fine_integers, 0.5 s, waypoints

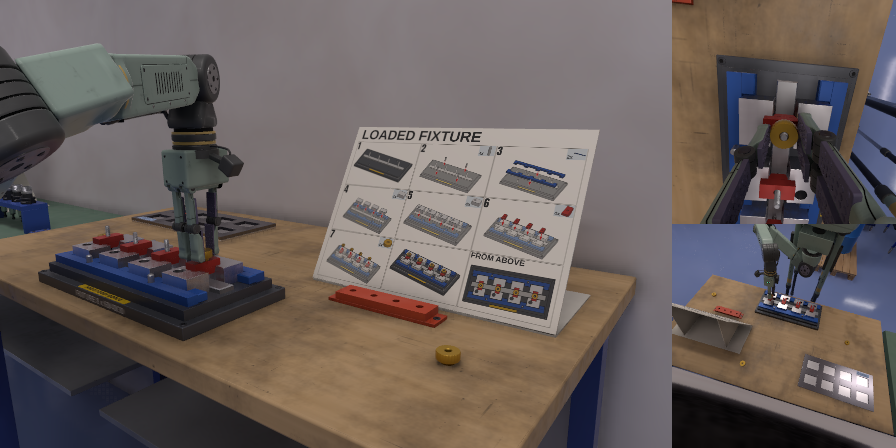R 522 -154 960, 0 0 -100, -99 -16 0, 29. Base. Camera 82 -832 1164, 72 66 -22, 67 -74 -2
52176,-15436,96012,23888,-20361,-35,2866,0,0,0

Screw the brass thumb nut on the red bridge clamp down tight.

52252,-15364,96010,13605,-28279,-18,9,-1,1,1
